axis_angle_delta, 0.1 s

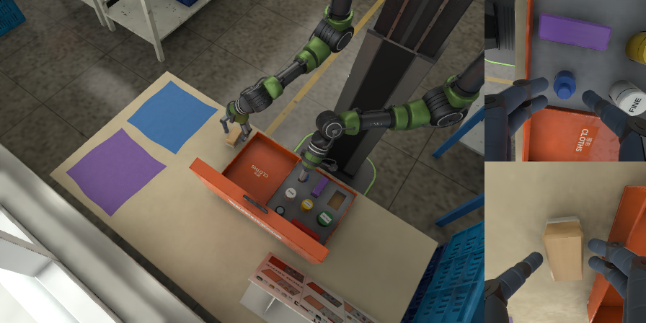R 402 -351 845, 20 3 -98, -14 99 0, 52, tips 0 -35 145, 12 34 147, -12 35 147. L 391 -31 881, -2 -1 -100, 100 8 -2, 39, tips 0 29 145, 12 -28 147, -12 -27 147. Base. Camera 949 88 1964, -37 -27 -89, -60 80 1

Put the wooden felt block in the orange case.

right position: 0.0 0.0 0.0; gripper: 5.2; thumb: 0.0 0.0 0.0; index: 0.0 0.0 0.0; middle: 0.0 -0.1 0.0
left position: 0.1 2.8 3.2; rotation: 0.01 0.02 1.00 2.9; gripper: 4.1; thumb: 0.0 0.0 0.0; index: 0.0 0.0 0.0; middle: 0.0 0.0 0.0
base: 0.0 0.0 0.0
